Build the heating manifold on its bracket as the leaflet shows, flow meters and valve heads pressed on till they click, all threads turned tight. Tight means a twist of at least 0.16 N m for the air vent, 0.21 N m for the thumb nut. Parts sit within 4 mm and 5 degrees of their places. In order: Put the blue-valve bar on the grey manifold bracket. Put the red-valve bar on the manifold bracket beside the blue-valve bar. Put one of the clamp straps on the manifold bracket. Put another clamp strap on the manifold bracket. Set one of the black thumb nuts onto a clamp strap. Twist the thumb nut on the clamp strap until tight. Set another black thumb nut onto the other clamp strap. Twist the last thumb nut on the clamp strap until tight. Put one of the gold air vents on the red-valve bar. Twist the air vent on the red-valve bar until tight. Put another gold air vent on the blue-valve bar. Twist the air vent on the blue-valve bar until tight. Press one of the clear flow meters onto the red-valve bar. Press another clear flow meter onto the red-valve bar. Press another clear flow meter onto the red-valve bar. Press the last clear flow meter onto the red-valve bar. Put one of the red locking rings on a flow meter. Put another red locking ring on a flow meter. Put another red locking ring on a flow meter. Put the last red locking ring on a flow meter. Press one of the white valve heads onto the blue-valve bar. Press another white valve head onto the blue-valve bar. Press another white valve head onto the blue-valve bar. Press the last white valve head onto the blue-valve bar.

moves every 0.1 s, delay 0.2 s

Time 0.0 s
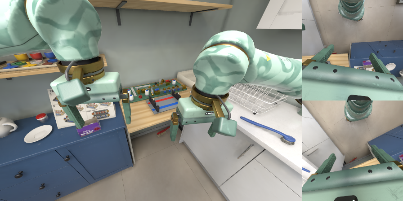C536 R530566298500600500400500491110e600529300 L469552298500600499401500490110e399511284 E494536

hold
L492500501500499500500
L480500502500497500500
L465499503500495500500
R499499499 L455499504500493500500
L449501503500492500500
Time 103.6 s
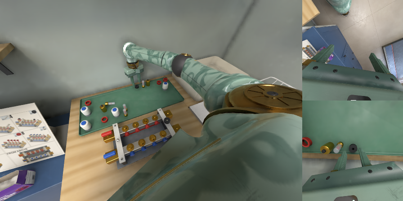C550 R474616389501600499419500442037e533557347 L387575184500600500468500405110e421531121 E458550

R500512500
hold
hold
R501499499500499500496
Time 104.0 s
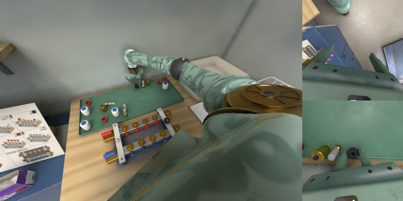C550 R474623389500600500419500442037e531561346 L387575184500600500468500405110e421531121 E458550

hold
R501500500500500500496
R500500500500500500496
R500500500500500500496
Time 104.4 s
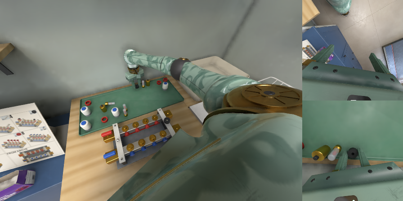C550 R474623388500600500419500441031e532561346 L387575184500600500468500405110e421531121 E458550

R500499500500500500496
R500499500500500500496
hold
R500500500500500500496
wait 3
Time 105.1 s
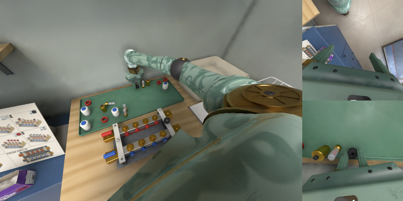C550 R474623389500600500419500441027e531561346 L387575184500600500468500405110e421531121 E458550

R500486497500497500500
R500473494500492500500
R499472485500478501500
R498481475499464500500
R497489470498457500500
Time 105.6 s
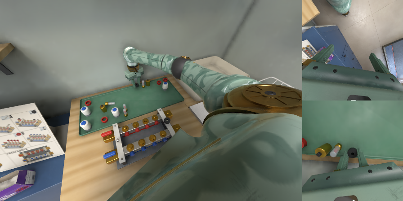C550 R474618387500600500422500437027e533559346 L387575184500600500468500405110e421531121 E458550

R496493469498456500500
R496495469499455500500
R497495469499455499500
R497494469498455499500
